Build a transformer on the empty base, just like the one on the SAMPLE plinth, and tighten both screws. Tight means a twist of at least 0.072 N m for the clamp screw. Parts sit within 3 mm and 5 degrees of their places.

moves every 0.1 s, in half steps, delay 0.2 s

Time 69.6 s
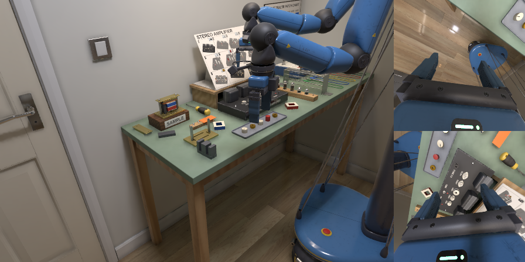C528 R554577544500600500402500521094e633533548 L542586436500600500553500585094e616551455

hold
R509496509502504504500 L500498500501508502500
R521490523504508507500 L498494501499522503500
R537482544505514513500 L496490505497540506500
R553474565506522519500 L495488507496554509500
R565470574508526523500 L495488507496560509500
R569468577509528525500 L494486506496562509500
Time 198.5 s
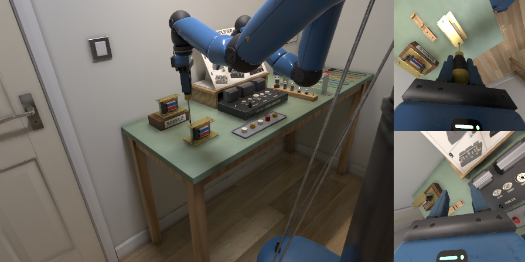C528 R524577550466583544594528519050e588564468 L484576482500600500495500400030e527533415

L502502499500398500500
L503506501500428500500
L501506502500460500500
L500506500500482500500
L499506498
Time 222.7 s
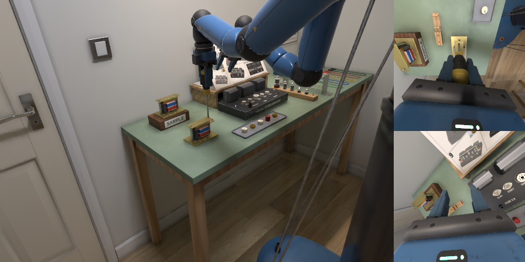C528 R524577550466583544594528519050e588564468 L503578496500600500548500412030e535528423

hold
L500504500500544500500
L498504501500590500500
L498504501500606500500
L498504501500608500500
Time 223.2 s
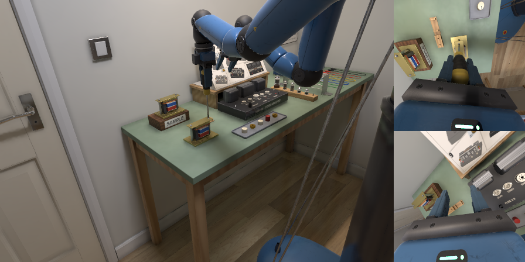C528 R524577550466583544594528519050e588564468 L503578497500600500516500401030e535528424

R500500500 L498504501500608500500
L499504503500608500500
L499504503500608500500
L501504502500608500500
L501504502500608500500
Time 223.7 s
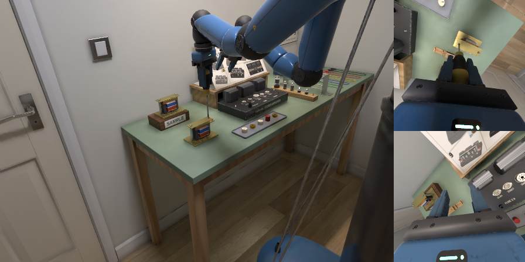C528 R524577550466583544594528519050e588564468 L502578497500600500431500428030e534527424

L501504502500610500500
L501504502500610500500
L503504501500608500500
L503504501500608500500
L503504501500608500500
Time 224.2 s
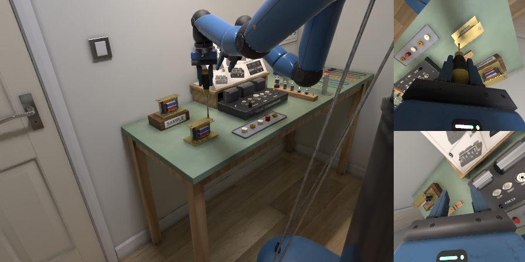C528 R524577550466583544594528519050e588564468 L503578497500600500403500523030e534527425

L503504501500608500500
L504504500500608500500
L504504498500608500500
L504504498499608498500
L502504499499608498500
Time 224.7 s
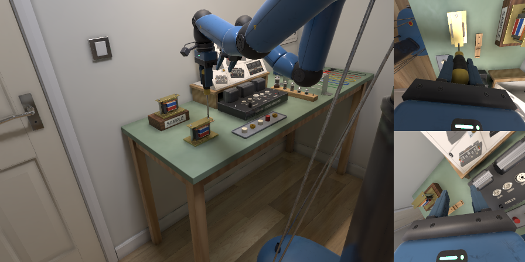C528 R524577550466583544594528519050e588564468 L503578498499600500479500598030e535527424

L501504497499610498500
L503504496500610500500
L503504496500598500500
L501500497500552500500
L500496500499504498500
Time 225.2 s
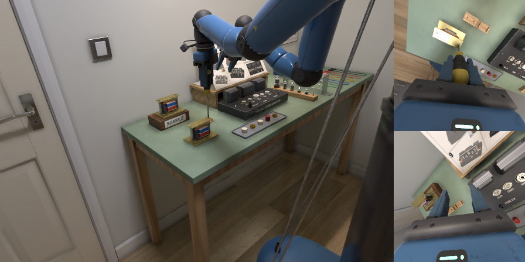C528 R524577550466583544594528519050e588564468 L504578497499600500565500576030e535528424

L500492500499480498500
L500490500500468500500
L500492500500438500500
L501494502500408500500
L501496502500396500500
